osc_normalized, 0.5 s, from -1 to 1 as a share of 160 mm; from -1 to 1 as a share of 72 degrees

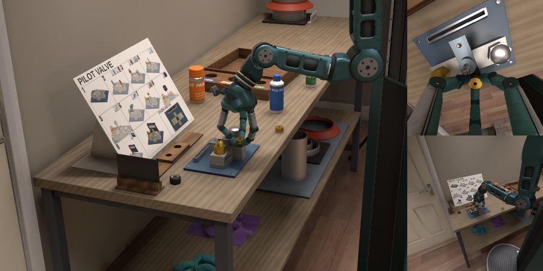R 363 -96 918, 0 1 -100, -99 11 0, 21, tips 0 -18 151, 16 9 151, -17 10 151. Base. Camera 1010 1365 1636, -32 -86 -40, -93 36 -3

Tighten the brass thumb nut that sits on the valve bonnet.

[-0.006, 0.000, -0.002, -0.001, 0.005, 0.569, 0.68, 0.000, -0.031, 0.011, 0.030, 0.010, 0.010, -0.029, 0.019, 0.010, 0.000, 0.000, 0.000]
